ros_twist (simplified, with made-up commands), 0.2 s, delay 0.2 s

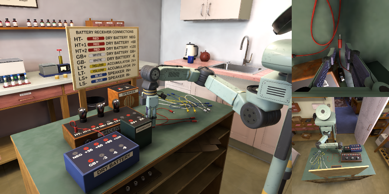R 629 243 39, 0 0 -100, -94 35 0, 25. Base. Camera 26 837 482, 68 -64 -35, -68 -73 1

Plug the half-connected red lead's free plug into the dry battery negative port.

twist: {linear: {x: 0.002, y: -0.001, z: -0.031}, angular: {x: 0.00, y: 0.00, z: 0.00}}
gripper: {position: 0.018}
cmd_vel: {linear: {x: 0.000, y: 0.000}, angular: {z: 0.00}}
